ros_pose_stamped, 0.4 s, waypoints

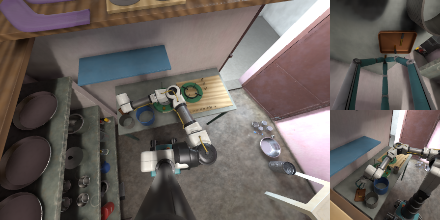R 539 331 109, 37 23 -90, -20 97 16, 4, tips 0 -8 198, 7 4 198, -8 5 199. Base. Camera 54 -6 1076, 36 -3 -93, -9 -100 0
pose: {position: {x: 0.5392, y: 0.3307, z: 0.1088}, orientation: {x: -0.085, y: 0.972, z: 0.100, w: 0.197}}
gripper: {position: 0.0041}
thumb: {thumb_x: 0.0000, thumb_y: -0.0082, thumb_z: 0.1983}
index: {index_x: 0.0066, index_y: 0.0039, index_z: 0.1984}
middle: {middle_x: -0.0080, middle_y: 0.0051, middle_z: 0.1987}
base: {forward: 0.0000, left: 0.0000, turn_left: 0.000}

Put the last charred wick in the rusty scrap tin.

pose: {position: {x: 0.5368, y: 0.3475, z: 0.0513}, orientation: {x: -0.076, y: 0.967, z: 0.114, w: 0.214}}
gripper: {position: 0.0000}
thumb: {thumb_x: 0.0000, thumb_y: -0.0005, thumb_z: 0.1956}
index: {index_x: -0.0028, index_y: -0.0012, index_z: 0.1945}
middle: {middle_x: 0.0024, middle_y: -0.0019, middle_z: 0.1938}
base: {forward: -0.0001, left: 0.0000, turn_left: 0.000}
